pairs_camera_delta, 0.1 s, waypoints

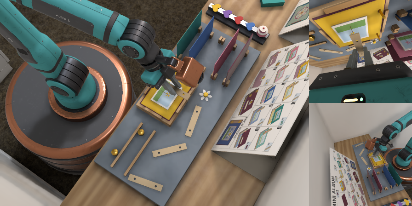R 62 -46 1119, 49 55 68, 55 -80 25, 19. Base. Camera 1140, -5 -37 -93

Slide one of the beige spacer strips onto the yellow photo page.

position x=+15 y=-61 z=+16 rotation rx=+1.2 ry=+0.2 rz=-0.1 grip=-19 | base forward=+0 left=+0 turn_left=+0.0
